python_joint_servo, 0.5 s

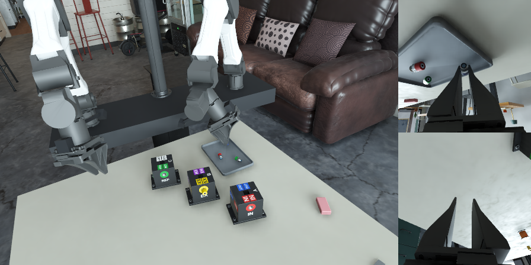R joints 0 11 109 41 90 31, 417 -277 103, 32 0 -95, 49 86 17, 24. L joints 43 30 105 52 122 102, 353 101 21, 29 45 -84, -84 54 0, 11. Camera 982 -200 522, -79 27 -55, 37 92 -8
right.servo_j([0.001, 0.198, 1.903, 0.712, 1.571, 0.546])
right.gripper.move(0.024)
left.servo_j([0.746, 0.516, 1.824, 0.913, 2.126, 1.781])
left.gripper.move(0.011)

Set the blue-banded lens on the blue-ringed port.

left.servo_j([0.746, 0.534, 1.814, 0.921, 2.124, 1.803])
left.gripper.move(0.026)
